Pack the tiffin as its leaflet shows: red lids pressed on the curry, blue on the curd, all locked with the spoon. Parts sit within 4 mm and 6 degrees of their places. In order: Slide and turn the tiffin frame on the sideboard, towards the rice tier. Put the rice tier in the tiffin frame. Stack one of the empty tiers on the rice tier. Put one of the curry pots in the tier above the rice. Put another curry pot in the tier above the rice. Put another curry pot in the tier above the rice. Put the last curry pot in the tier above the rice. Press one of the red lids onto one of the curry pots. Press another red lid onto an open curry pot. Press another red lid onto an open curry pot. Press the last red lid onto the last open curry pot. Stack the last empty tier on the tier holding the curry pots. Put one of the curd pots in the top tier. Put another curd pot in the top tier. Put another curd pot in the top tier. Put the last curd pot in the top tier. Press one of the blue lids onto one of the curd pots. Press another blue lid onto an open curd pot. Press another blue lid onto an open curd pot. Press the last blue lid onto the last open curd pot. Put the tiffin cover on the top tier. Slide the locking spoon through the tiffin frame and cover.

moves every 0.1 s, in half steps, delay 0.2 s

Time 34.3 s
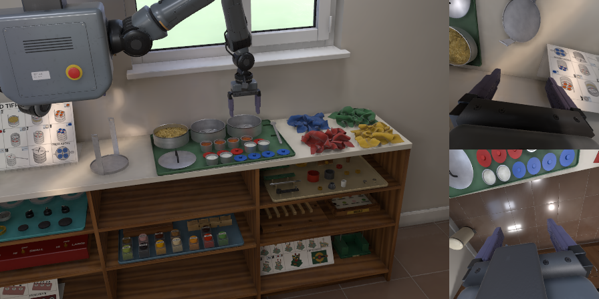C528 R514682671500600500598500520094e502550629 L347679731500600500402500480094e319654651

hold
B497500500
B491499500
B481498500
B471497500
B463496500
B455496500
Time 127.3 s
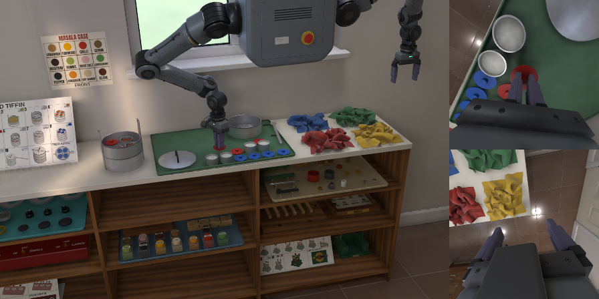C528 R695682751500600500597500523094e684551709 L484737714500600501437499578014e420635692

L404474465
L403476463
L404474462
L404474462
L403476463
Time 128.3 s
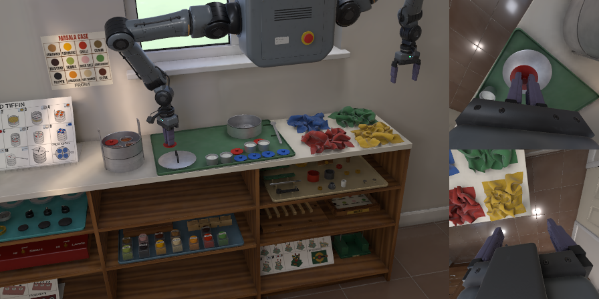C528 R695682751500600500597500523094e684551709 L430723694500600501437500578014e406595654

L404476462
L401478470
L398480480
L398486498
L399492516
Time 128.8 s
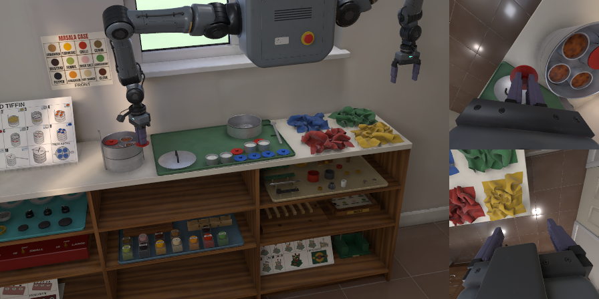C528 R695682751500600500597500523094e684551709 L403716684500600501437500578014e409584643

L410498530
L424502534
L448504528
L468502518
L485502507
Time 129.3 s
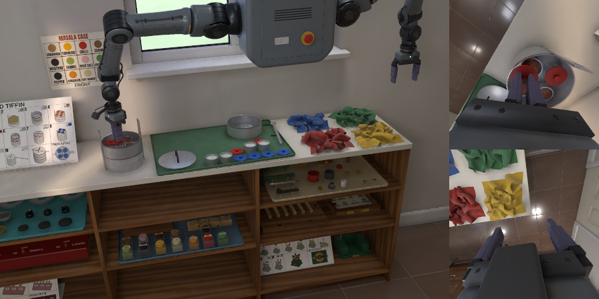C528 R695682751500600500597500523094e684551709 L379715690501600501437500578014e407588648

hold
hold
hold
L500506500
L500514500
L500526500
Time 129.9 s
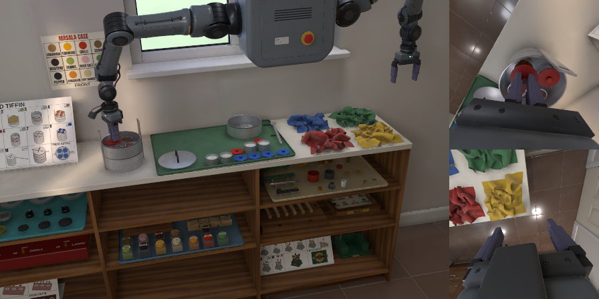C528 R695682751500600500597500523094e684551709 L376715692500600501437500578014e407590651

L499534498
L500528500
L500518500
L500514500
L500512500
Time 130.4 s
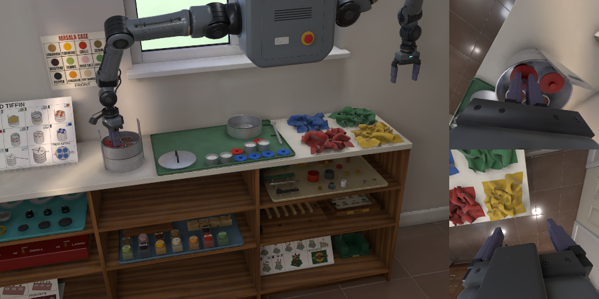C528 R695682751500600500597500523094e684551709 L376722692500600501437500578014e406594654

L502512499
L503514500
L504518499
L506522498
L507522499
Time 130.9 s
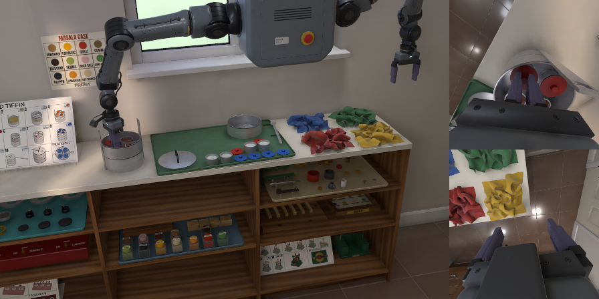C528 R694682751500600500597500523094e684551709 L376724692500600501437500578014e406596655

hold
L504508499
L502498499
L500488500
L498482501
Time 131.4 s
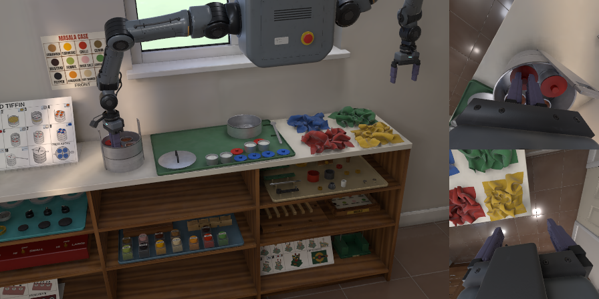C528 R694682751500600500597500523094e684551709 L376725692500600501437499578014e406596655

L497486500
L500496500
hold
hold
hold
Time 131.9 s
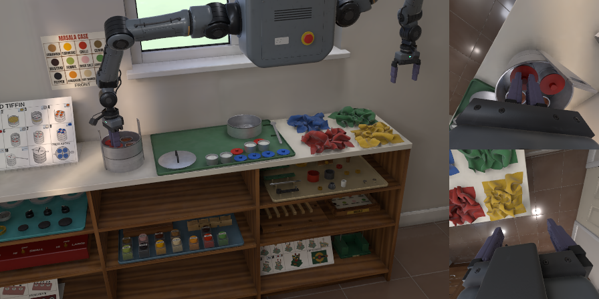C528 R695682751500600500597500523094e684551709 L376722691500600501437500578014e406595654

L498508501
L498516501500500500514
L500512500
L499504498
L499502498
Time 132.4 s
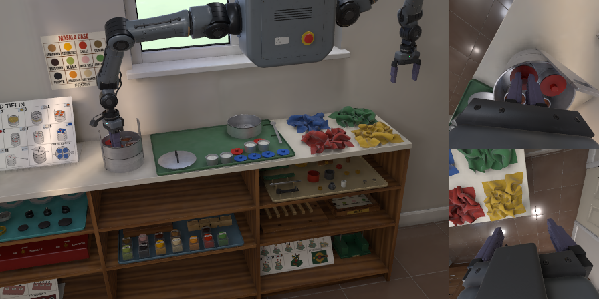C528 R695682751500600500597500523094e684551709 L376724692500600501437500578014e406596655

hold
hold
hold
hold
hold
hold
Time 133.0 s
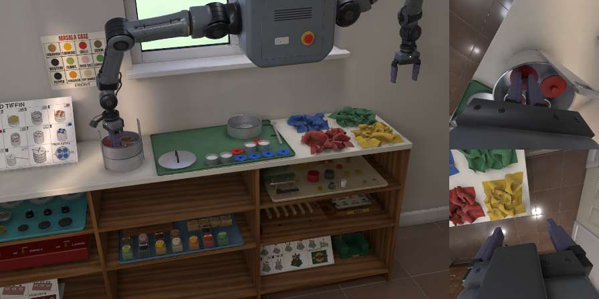C528 R695682751500600500597500523094e684551709 L376725692500600501437499578016e406596655

hold
L502490499
L502474499
L501454502
L507444505500500500504
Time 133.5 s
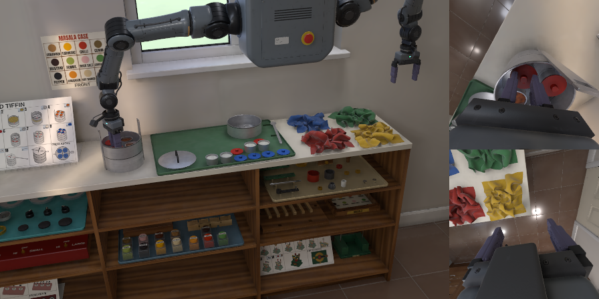C528 R695682751500600500597500523094e684551709 L376723692500600501437500578028e406596655

L526456507
L549478509500498500500
L572500516500494500500
L591512519499492498500
L600516521500494497500
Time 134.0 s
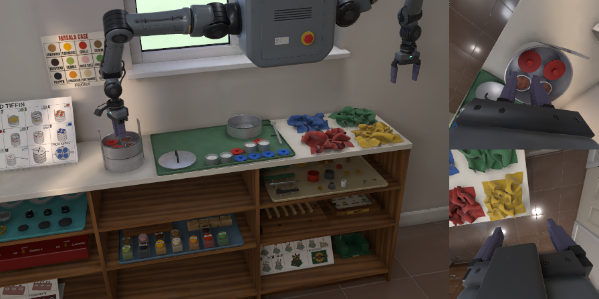C528 R695682751500600500597500523094e684551709 L384713693500600501436499577032e407588649

L601518523502494499500
L601518523500492500500
L601518523500492500500
L599516522500494500500
L600516521499494498500
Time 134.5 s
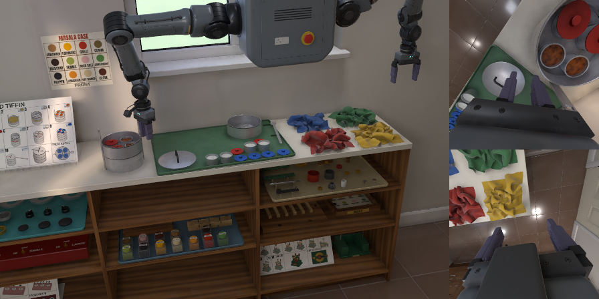C528 R695682751500600500597500523094e684551709 L411717699500600501431500572032e407590650

L601518523499494498500
L600518524500494500500
L600516521500492500500e499548550
L600516521500492500500
L598516525500494500500
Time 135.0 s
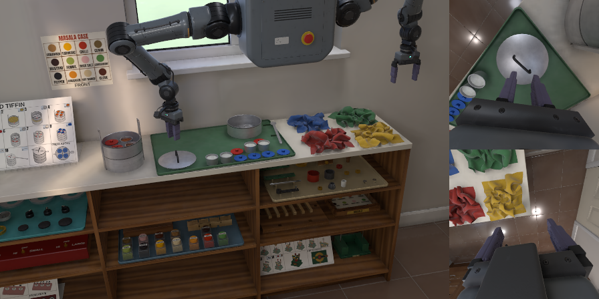C528 R695682751500600500597500523094e684551709 L440722705500600500426500568032e406601659

L602518520500494500500
L601518523500494500500
L600518521500492500500
L600516521500492500500e539568579
L600516521500494500500
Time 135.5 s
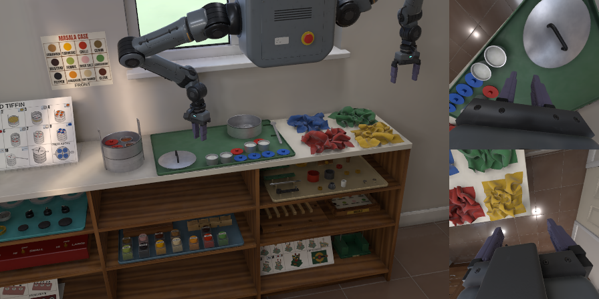C528 R695682751500600500597500523094e684551709 L468727712500600501422500563032e409618677

L600516524500494500500
L599518522499492498500
L589520520500494500500
L575522516500496500500
L549522509500496500500e542530533
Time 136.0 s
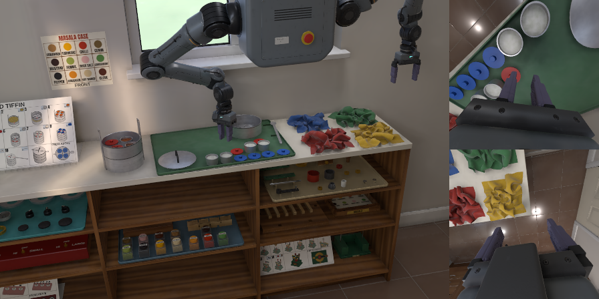C528 R695682751500600500597500523094e684551709 L495732718500600500418500557032e424637697

L522520505
L505512503
hold
hold
L500508500
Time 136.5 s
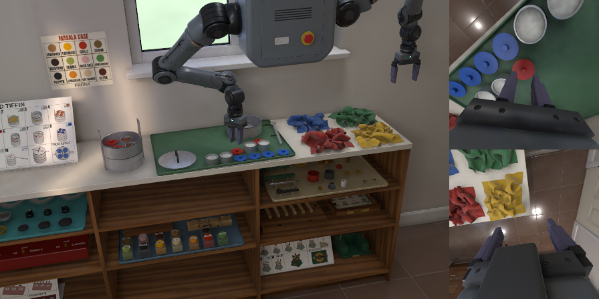C528 R695682751500600500597500523094e684551709 L504737719500600500417500555032e434645705

L500520500
L502534499
L502544499500498500500
L502538499
L500524500500500500468
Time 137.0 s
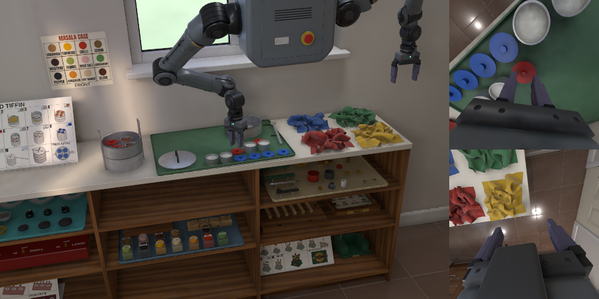C528 R695682751500600500597500523094e684551709 L504742719500600500416500555032e434646704

L498512501
L500506500
hold
hold
hold
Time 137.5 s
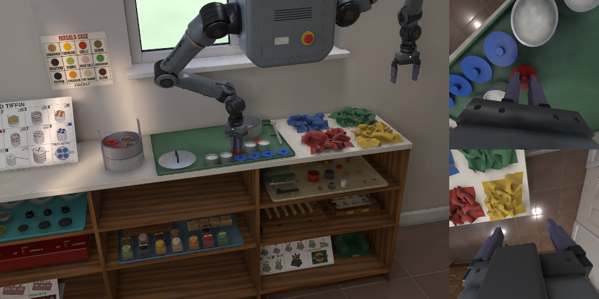C528 R695682751500600500597500523094e684551709 L505747719500600500416500555015e436648703

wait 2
L500488500
L496474498
L483458496
L467450491e465468492
L438456484e446452475
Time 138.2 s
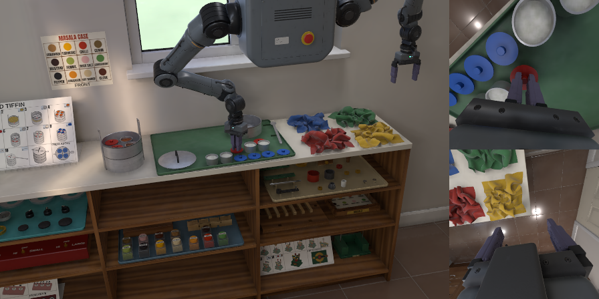C528 R695682751500600500597500523094e684551709 L504744719500600500416500555014e435647702

L414468477
L402476472
L399476472
L400476473
L400476473
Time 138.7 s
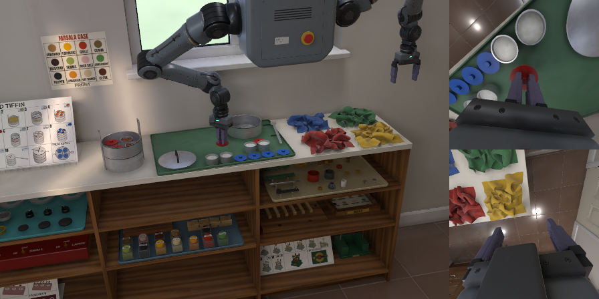C528 R694682751500600500597500523094e684551709 L486734714500600500416500555014e420634692

L399476472
L399476472
L399476472
L398476473
L399476474
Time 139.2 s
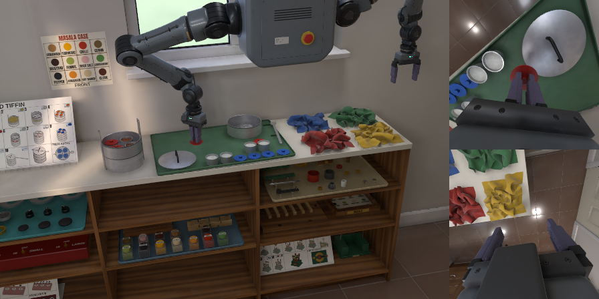C528 R695682751500600500597500523094e684551709 L458727707500600500416500555014e407613670

L400476473
L399476472
L399476472
L397476476
L399478482
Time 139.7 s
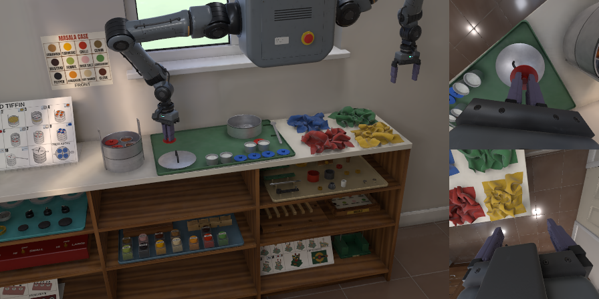C528 R695682751500600500597500523094e684551709 L430720699500600500416500555014e406595654

L399482500
L398488521
L407494545
L418500564
L429502568
